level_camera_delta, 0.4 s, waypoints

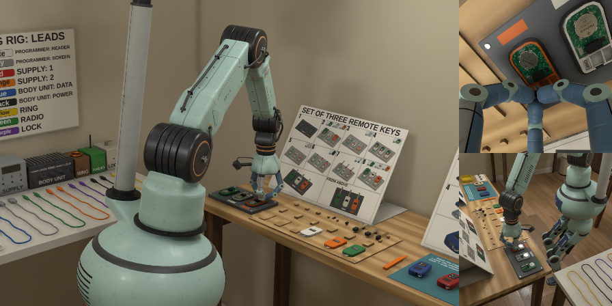R 121 748 1922, 0 100 0, 33 0 95, 5, tips 0 -10 132, 9 5 133, -10 5 133. Base. Camera 770, 0 30 95, 100 -2 0

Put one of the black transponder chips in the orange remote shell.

R500504500500500500497t500501499i499499500m502499498 B499499500
